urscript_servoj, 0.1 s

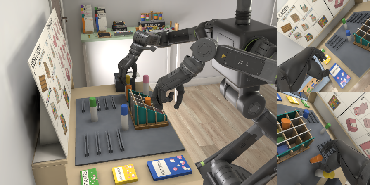R joints 69 47 -59 110 61 -73 27, 508 -150 125, 0 0 -100, 87 50 0, 40, tips 15 19 124, 24 74 126, 6 74 125, -10 40 66, -22 39 60. L joints 121 79 -100 115 88 -68 23, 451 339 240, 0 0 -100, -97 26 0, 36, tips 15 -21 125, 24 -72 125, 7 -72 126, -10 -40 66, -22 -39 59. Torso joints 255. Base. Camera 693 1106 676, -17 -88 -44, -98 19 -2
servoj([1.1977, 0.8149, -1.0332, 1.9241, 1.0597, -1.2785, 0.4715]) # right
rq_move(148) # right
set_thumb([0.015, 0.019, 0.124]) # right
set_index([0.024, 0.074, 0.126]) # right
set_middle([0.006, 0.074, 0.125]) # right
set_ring([-0.010, 0.040, 0.066]) # right
set_little([-0.022, 0.039, 0.060]) # right
servoj([2.1148, 1.3757, -1.7502, 2.0071, 1.5272, -1.1911, 0.4082]) # left
rq_move(159) # left
set_thumb([0.015, -0.021, 0.125]) # left
set_index([0.024, -0.072, 0.125]) # left
set_middle([0.007, -0.072, 0.126]) # left
set_ring([-0.010, -0.040, 0.066]) # left
set_little([-0.022, -0.039, 0.059]) # left
set_torso([0.255])
set_base([0.000, 0.000, 0.0000])

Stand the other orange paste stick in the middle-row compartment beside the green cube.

servoj([1.1742, 0.8130, -1.0412, 1.9181, 1.0379, -1.2562, 0.4696]) # right
rq_move(147) # right
set_thumb([0.015, 0.019, 0.125]) # right
set_index([0.024, 0.074, 0.125]) # right
set_ring([-0.010, 0.040, 0.065]) # right
set_little([-0.021, 0.039, 0.060]) # right
rq_move(158) # left
set_thumb([0.015, -0.020, 0.125]) # left
set_index([0.024, -0.071, 0.125]) # left
set_base([0.000, 0.000, 0.0001])
